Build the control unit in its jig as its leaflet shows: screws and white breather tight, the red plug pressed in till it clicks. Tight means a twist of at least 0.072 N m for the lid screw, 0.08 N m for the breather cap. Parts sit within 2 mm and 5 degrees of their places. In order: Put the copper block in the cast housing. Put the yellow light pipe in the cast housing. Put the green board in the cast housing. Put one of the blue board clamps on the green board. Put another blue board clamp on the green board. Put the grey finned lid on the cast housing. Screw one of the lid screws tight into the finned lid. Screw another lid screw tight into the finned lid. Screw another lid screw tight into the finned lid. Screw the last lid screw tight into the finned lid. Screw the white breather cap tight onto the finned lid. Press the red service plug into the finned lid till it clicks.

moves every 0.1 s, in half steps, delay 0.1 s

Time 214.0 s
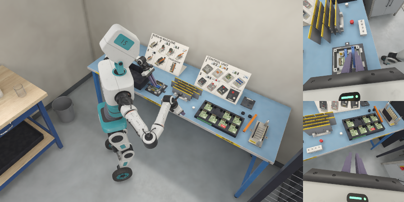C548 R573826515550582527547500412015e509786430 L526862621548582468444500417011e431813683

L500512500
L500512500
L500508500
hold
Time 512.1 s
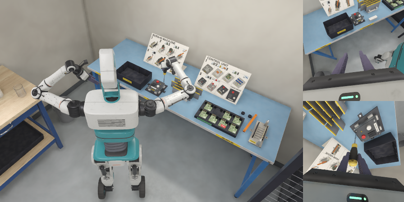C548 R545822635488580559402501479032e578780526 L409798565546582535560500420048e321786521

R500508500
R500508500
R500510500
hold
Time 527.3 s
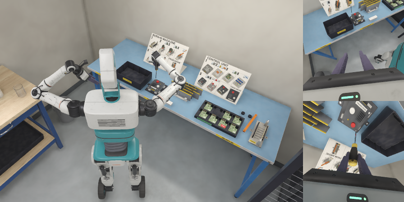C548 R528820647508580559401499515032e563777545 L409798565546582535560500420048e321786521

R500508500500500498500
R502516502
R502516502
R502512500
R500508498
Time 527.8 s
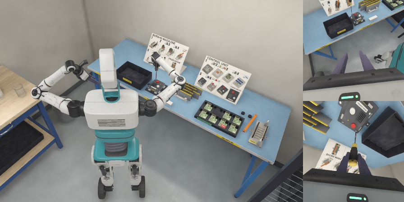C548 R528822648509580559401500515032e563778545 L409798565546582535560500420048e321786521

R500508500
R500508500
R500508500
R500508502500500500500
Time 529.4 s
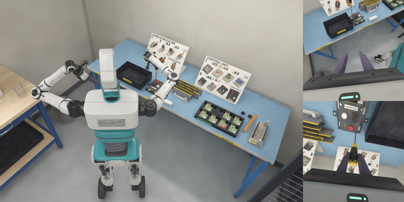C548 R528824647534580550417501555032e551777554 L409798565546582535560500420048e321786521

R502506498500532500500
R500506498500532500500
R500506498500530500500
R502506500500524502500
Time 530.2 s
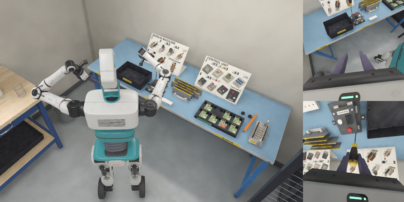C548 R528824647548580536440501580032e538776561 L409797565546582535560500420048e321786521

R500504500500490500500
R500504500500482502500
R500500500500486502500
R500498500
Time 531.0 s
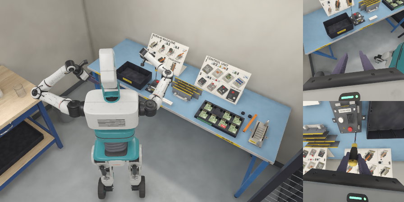C548 R528822647544580540433501574032e542776559 L409798565546582535560500420048e321786521

R500486500
R500494500
hold
hold
R500484498
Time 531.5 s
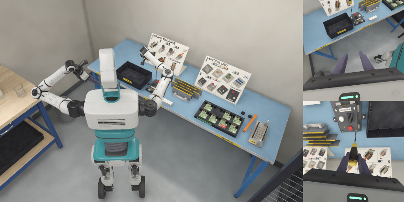C548 R529820647544580540433501574032e542774559 L409798565546582535560500420048e321786521

R503468494500506502500
R512462478492528513500
R524468457483550526500
R532486443482562533500
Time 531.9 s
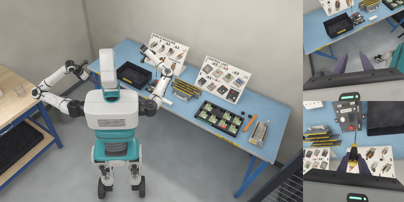C548 R530813643544585530444500583032e538770560 L409798565546582535560500420048e321786521

R538502433486566536500
R539512430490566537500
R534518431494566537500e560502470
R520520430499566540500e583502455
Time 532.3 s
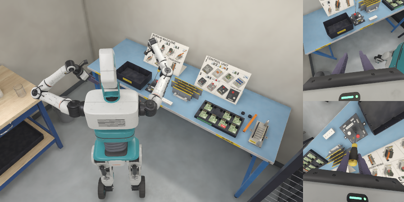C548 R537814631528596505485499599032e541770559 L409798565546582535560500420048e321786521

R506520430503566539500e596516439
R491520434508562538500
R478520439512558535500
R471518446515554531500
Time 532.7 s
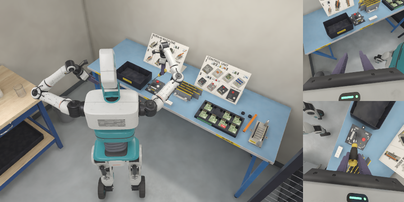C548 R539818616500600501535499594032e561773547 L409798565546582535560500420048e321786521

R465514453515552529500
R462512459518552527500
R462514461520550524500
R462512463523548520500
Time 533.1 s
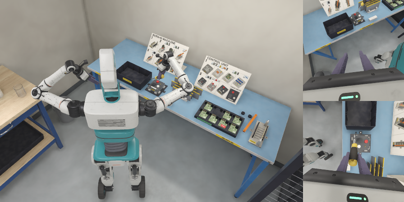C548 R532822604482596521573499568032e579781525 L409798565546582534560500420048e321786521

R463510467526548517500
R465508470526548515500
R466508472524544512500
R472506477521536510500
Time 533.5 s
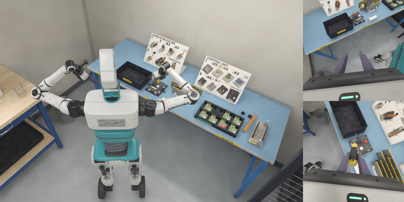C548 R525824598483588543592498540032e584782513 L409798565546582534560500420048e321786521

R480504484515524507500
R491502492507512505500
R496500497
hold
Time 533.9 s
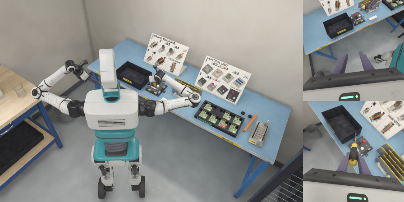C548 R521825594488582556598500521032e585783508 L409798565546582535560500420048e321786521

hold
hold
hold
B502500501
B506500505
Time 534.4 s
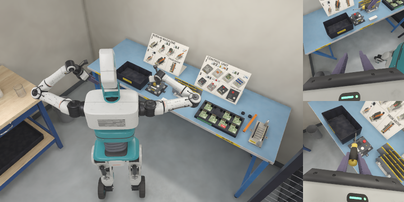C548 R520825594488582556598500521032e585783508 L409798565546582535560500420048e321786521

B513500511
B521500516
B528501521
B533501527
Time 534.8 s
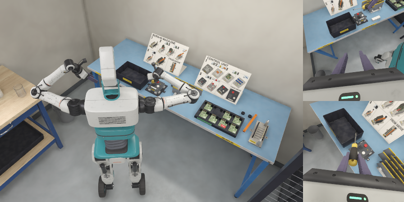C548 R516825603486582556597500525032e584783518 L405797570544582537563500423048e319786522

B539501532
L498500500 B545501536
B550502540
B555502544
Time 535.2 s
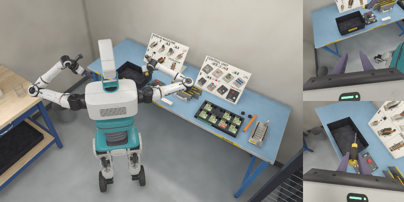C548 R500825628480582554594500535032e578783547 L394797583540582541571500429048e314786526

B559503547
R498500502 B562503549
B565503552
B568503554
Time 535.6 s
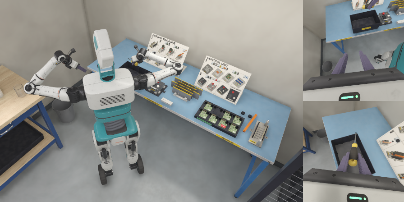C548 R474825660472582550588500548032e563783591 L375797601534582546581500441048e305786532

B570504556
B570504557
B570504557
B570503556
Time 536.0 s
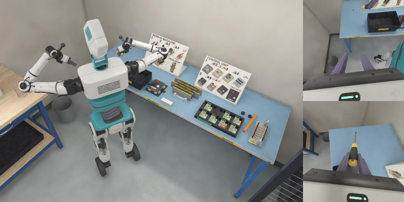C548 R437825692464582544578500563032e538783639 L351798617525582551590500456048e294786537

R500498500502500500500 B570503555
B568503554
B565504552
B562503550
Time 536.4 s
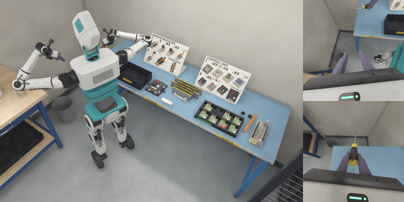C548 R397825718457582538566500575032e504783683 L324798628516582555596500471048e281786540

B558503547
B554502544
B550502540
B545501535
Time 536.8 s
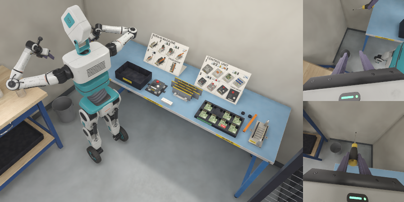C548 R360825733452582532555500584032e470783714 L301798634508582557599500485048e271786540

R502498498 B539501531
B532501526
R502498498 B526501521
B520500516
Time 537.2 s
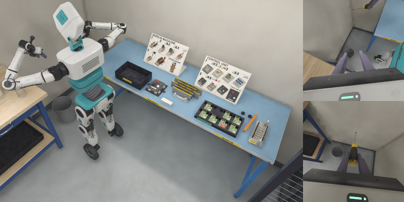C548 R336825740449582527547500588032e445783733 L286798636503582557600500494048e264786540

L502500500 B513500511
R504500501 B506500505
R504498499
hold
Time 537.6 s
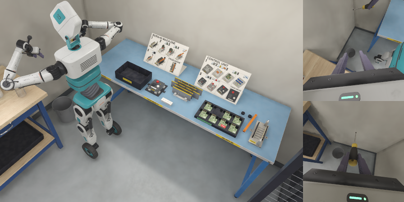C548 R329825742449582526544500590032e436783739 L281798637502582557600500497048e261786540

hold
hold
hold
hold
R524482514502516502500
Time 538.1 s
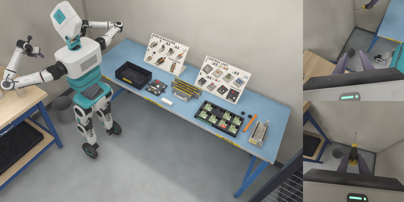C548 R329825741448582526545500590032e436783738 L281798636502582557600500497048e261786540

R551466531502534502500
R576466544502546502500
R594478553502552502500
R602486558504554503500
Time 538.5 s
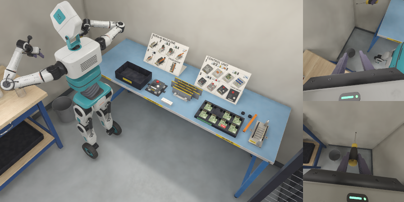C548 R339820747454581537563500578032e442782736 L281798636502582557600500497048e261786540

R604490559504554503500
R606494557504554501500
R608496557504556501500
R608498555504556501500
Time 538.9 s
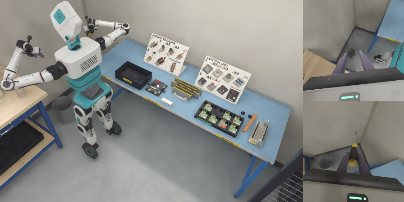C548 R362817760472579555589500545032e454781727 L281798636502582557600500497048e261786540

R609498549504556501500e529504475
R610498543504554501500
R613498538504554499500
R617500526504556499500
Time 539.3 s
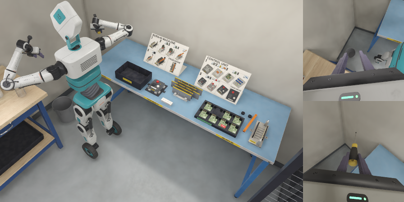C548 R386817771497577564600501505032e462781720 L281798636502582557600500497048e261786540

R620498513504556499500
R620498500505554497500
R620500488503554496500
R618500474502556498500e526474458
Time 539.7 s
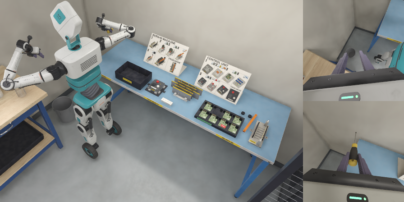C548 R413817774524575561593500463032e467780713 L281798636502582557600500497048e261786540

R614500461502556498500e525454451
R608498450503554496500e517438450
R604498441503554496500e513432446
R597498432503554496500e505430446
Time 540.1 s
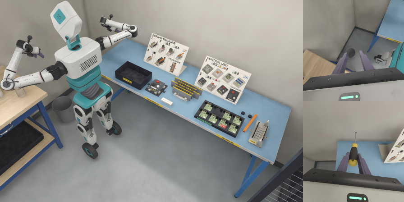C548 R438817766549574547569500428032e473771702 L281798636502582557600500497048e261786540

R593498423501554496500e497422445
R587502418501556496500e489418445
R584508415501556496500e488434449
R582516415501554496500
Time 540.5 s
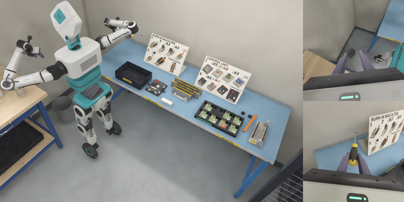C548 R459817750566571523533500406032e473754689 L281798636502582557600500497048e261786540

R579528416501554496500
R573542421499556496500
R564556426499556494500
R554572434499554496500e499508520
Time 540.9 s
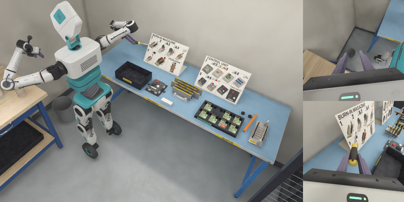C548 R477823731572570494491500400032e473749681 L281798636502582557600500497048e261786540

R544582443497554495500e495508540
R534590453497552495500e494522556
R523596463498552498500e500542557
R513598472498550498500e500556561
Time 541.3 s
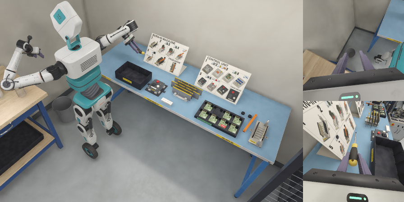C548 R488844717563566460446500416032e472755693 L281798636502582557600500497048e261786540

R503596480498548498500e496558560
R498578487500538498500e491550551
R497558493500528498500e492538537
R498530498500514500500
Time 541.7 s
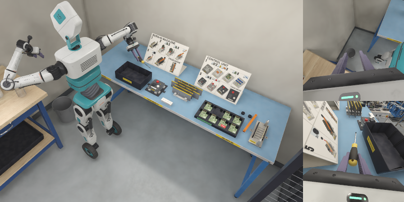C548 R489861713549564441423500436032e471764702 L281798637502582557600500497048e261786540

R500508500
hold
hold
R502510498
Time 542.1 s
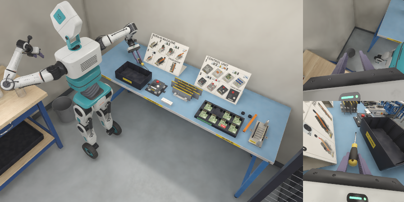C548 R489865713545565438419500441032e471767705 L281798636502582557600500497048e261786540

R505520495500502498500
R505522495
R503522496
R500520498
